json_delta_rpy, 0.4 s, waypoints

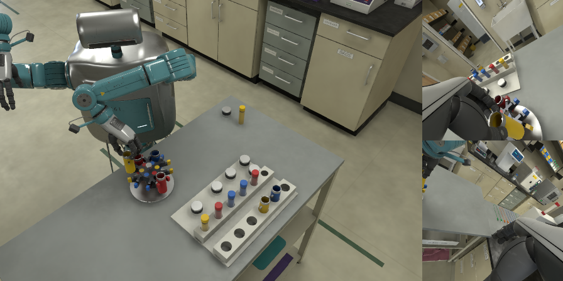R 299 -314 322, 0 0 -100, 100 -1 0, 96, tips 15 -12 123, 21 106 124, 4 106 125. L 483 29 194, 0 0 -100, -39 -92 0, 24, tips 15 -26 124, 21 -65 125, 4 -65 125. Base. Camera 1280 200 1016, -71 9 -70, 12 99 1

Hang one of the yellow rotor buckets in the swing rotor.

{"right": {"position": {"x": 0.0, "y": 0.5, "z": 0.2}, "thumb": {"thumb_x": 0.0, "thumb_y": 0.1, "thumb_z": 0.0}, "index": {"index_x": 0.0, "index_y": -0.1, "index_z": 0.0}}, "left": {"position": {"x": -1.6, "y": -1.8, "z": -29.8}, "rotation": {"roll": 0.0, "pitch": 0.9, "yaw": -0.3}, "grip": 0.10, "thumb": {"thumb_x": 1.0, "thumb_y": -16.0, "thumb_z": -4.0}, "index": {"index_x": -0.7, "index_y": 9.8, "index_z": -2.9}, "middle": {"middle_x": 0.3, "middle_y": 4.8, "middle_z": -1.8}}, "base": {"forward": -0.1, "left": -0.1, "turn_left": 0.0}}
